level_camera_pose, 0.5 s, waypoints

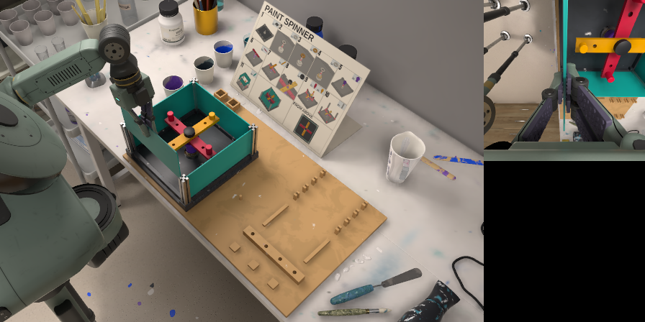R -245 958 831, 16 97 -17, 73 0 69, 2. Camera 1195, -1 80 61, 100 1 0
R439739458516597483573500569002

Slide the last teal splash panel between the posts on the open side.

R438740458517597482573500569000
